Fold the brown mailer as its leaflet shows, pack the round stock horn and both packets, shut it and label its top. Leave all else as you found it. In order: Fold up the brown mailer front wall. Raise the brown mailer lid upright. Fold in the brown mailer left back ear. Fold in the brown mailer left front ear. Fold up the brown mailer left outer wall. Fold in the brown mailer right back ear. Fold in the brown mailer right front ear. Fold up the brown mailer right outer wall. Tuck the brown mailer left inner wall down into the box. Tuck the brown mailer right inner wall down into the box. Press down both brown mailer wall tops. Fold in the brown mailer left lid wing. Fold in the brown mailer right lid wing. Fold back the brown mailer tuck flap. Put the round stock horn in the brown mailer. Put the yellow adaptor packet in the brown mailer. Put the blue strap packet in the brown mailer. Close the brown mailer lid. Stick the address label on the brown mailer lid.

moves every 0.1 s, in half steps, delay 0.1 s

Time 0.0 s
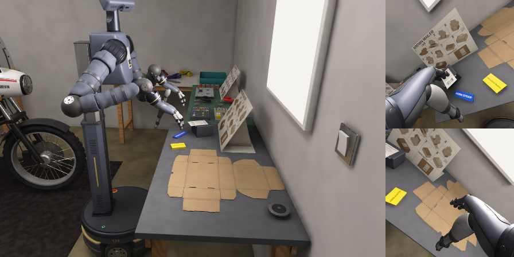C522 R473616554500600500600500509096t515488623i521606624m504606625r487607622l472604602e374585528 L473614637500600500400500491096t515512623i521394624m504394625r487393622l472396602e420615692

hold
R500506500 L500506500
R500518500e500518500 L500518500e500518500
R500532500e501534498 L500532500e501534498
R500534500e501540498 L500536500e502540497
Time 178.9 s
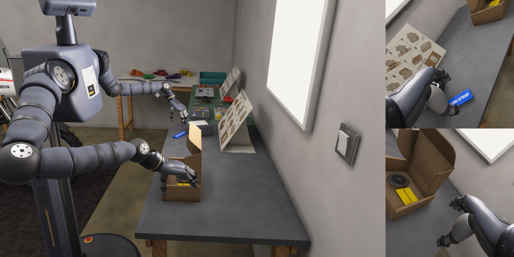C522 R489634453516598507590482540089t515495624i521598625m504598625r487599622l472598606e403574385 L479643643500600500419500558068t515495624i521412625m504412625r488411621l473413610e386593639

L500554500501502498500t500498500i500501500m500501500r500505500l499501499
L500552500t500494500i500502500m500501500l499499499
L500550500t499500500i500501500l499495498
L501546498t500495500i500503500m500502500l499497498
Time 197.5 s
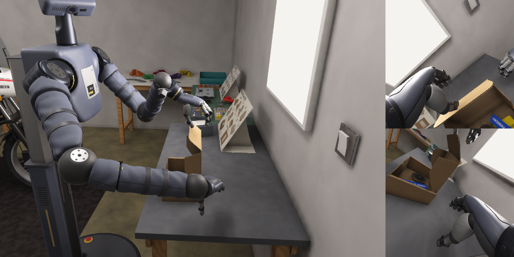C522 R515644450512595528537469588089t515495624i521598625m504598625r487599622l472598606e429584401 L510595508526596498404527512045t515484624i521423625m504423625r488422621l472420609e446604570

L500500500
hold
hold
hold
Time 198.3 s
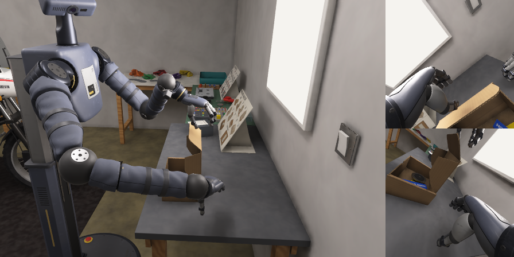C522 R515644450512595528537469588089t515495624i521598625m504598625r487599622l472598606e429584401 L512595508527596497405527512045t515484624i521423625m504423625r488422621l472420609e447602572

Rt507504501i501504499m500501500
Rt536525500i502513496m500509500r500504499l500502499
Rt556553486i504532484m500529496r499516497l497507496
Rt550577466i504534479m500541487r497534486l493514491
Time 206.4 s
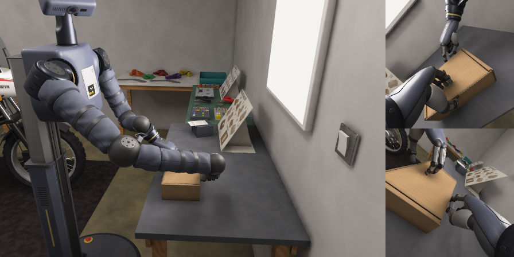C522 R516655489500598517499483598000t533578595i529610621m505540564r490537559l478537555e451588430 L476647511508600499401508513043t516481624i522423626m504424625r488426621l473426610e416621587

L499500502500500500500
L499490502499500497500e507496505
L500480500501500496500i500502499m500499500
L502476501501500496500t499501500r500497500l500496500
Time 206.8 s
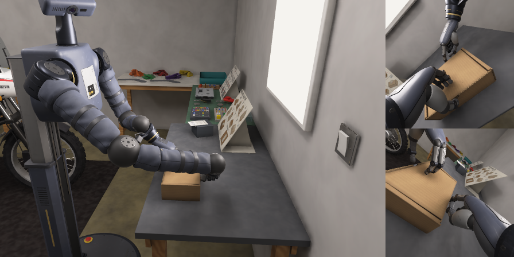C522 R516655489500598517499483598000t533578595i529610621m505540564r490537559l478537555e451588430 L476646511509600499401509513042t516481624i522423626m504424625r488426621l473426610e416621587

L498484499i499500500l500495500
hold
hold
hold
R507482486500504500500 L502474528499498484500t500496500i500505500m500505500r500505500l500503500
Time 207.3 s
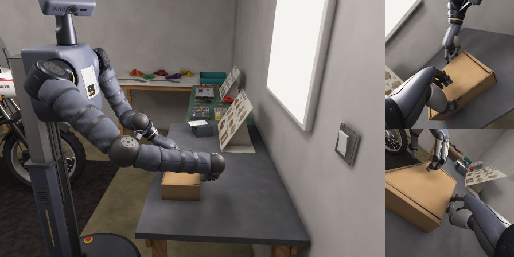C522 R516655489500598517499483598000t533578595i529610621m505540564r490537559l478537555e451588430 L476644511510599499401510513043t515482624i521424625m504423625r488423621l473421610e417620587

R511464466497510501500 L507450561496494471500
R492450441496514499500 L513452591497486476500t500496500i500505500r500505500l500503500
R468444427493518500500e455468399 L522466610500478490500t500496500i500504500m500504500r500503500l500503500e484480574
R454442415492520502500e444460391 L526474617501476496500t500494499i500503499m500501499r500502500l500504500e487474576
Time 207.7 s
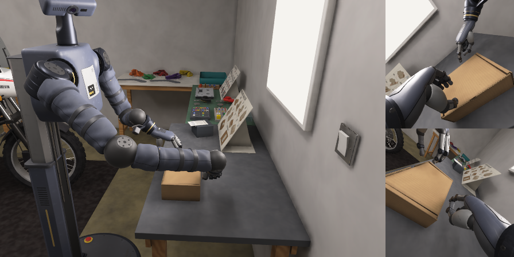C522 R517649482501599516505484599000t533578595i529610621m505540564r490537559l478537555e448585422 L478636523524597498403524508035t516478624i521428625m504428625r488428621l473424610e414619597

R449444415492518502500e438458402 L526480617501476496500t499499500i500501500m500502500l500501500e480472579
R440454421494516501500e432460412 L517490621502480487500t500493499i500504499m500502500l500502500e460466587
R436464434497512501500 L507500624504486481500t501484496i500509498m500505499e442454596
R454480461497506501500 L498510627505490475500t500498500i500501500m499500500e428442601
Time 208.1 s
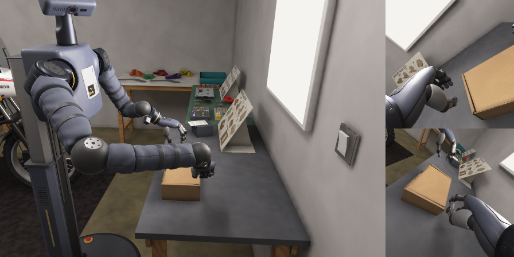C522 R506637464502600510519490598000t533578595i529610621m505540564r490537559l478537555e435577401 L484632548529596503405529492028t515474624i521431625m504431625r488430621l473427610e409613615

R482492488 L496514626506492470500t499506502i500496502m500499501e425432596
L497518624507494468500t499511503i500494502e428426584
L497520624507494468500e437424571
R503500499 L496520623507494468500e447428556
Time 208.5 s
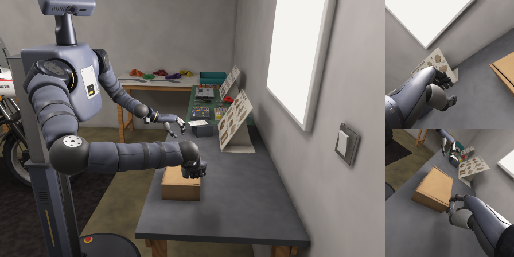C522 R500634459503600508521491597000t533578595i529610621m505540564r490537559l478537555e429574395 L484634575548587509413549488027t515473624i521431626m504431625r488430621l473428610e393599635

L494518622507494468500e459436542
L494518622507492468500e470448530
L496518623505492467500
L497518624505494467500
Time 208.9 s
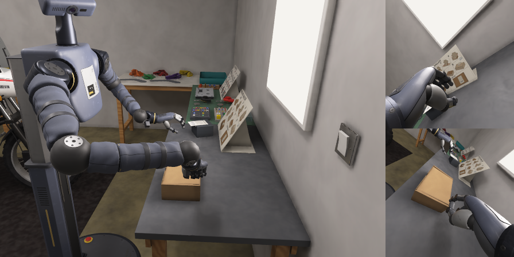C522 R500634459502600508521491597000t533578595i529610621m505540564r490537559l478537555e429574395 L484638602566574516427568487029t515475625i521431626m504431626r488430621l473428610e384584645

L496518623506494470500
L497518621506492470500
L498518620505492467500
L505522610505494472500e509532484
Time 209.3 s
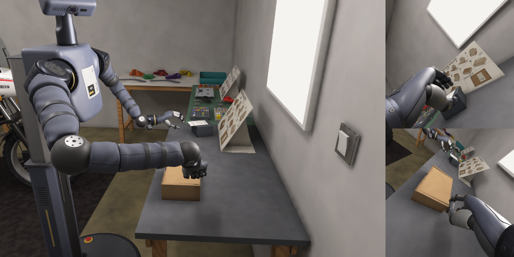C522 R500634459502600508521491597000t533578595i529610621m505540564r490537559l478537555e429574395 L484641629580556522445583488029t515475625i521431626m504431626r488430621l473428610e381581646

L515528595503494478500e520542477
L529536564502496487500
L538540533502498494500
L528526512
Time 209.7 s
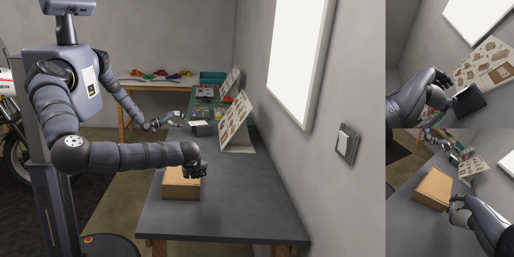C522 R500634459502600508521491597000t533578595i529610621m505540564r490537559l478537555e429574395 L487646648588541525460591489029t515475625i521431626m504431626r488430621l473428610e385589642

L511508502
hold
hold
hold
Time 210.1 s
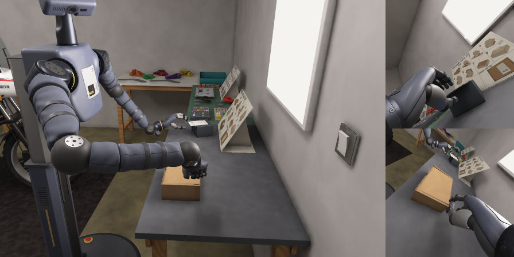C522 R501635459502600508521491597000t533578595i529610621m505540564r490537559l478537555e429574395 L491650650588540526461591489029t515475625i521431626m504431626r488430621l473428610e388594639

hold
hold
hold
hold
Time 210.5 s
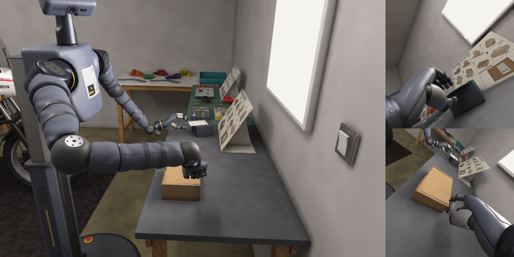C522 R501635459502600508521491597000t533578595i529610621m505540564r490537559l478537555e429574395 L491649650588540526461591489029t515475625i521431626m504431626r488430621l473428610e388594639

L509500504
L520500506
R501500498 L525500505
L524500507
L524500507
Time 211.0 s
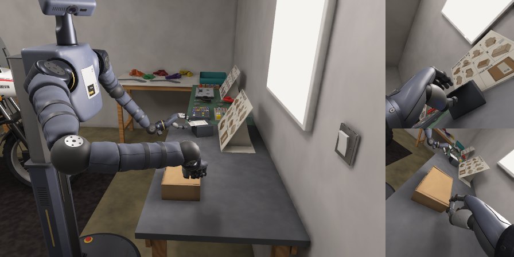C522 R501634459502600508521491597000t533578595i529610621m505540564r490537559l478537555e429574395 L494650651588540526461591489029t515475625i521431626m504431626r488430621l473428610e390595638

L522500507
hold
L504500501
hold
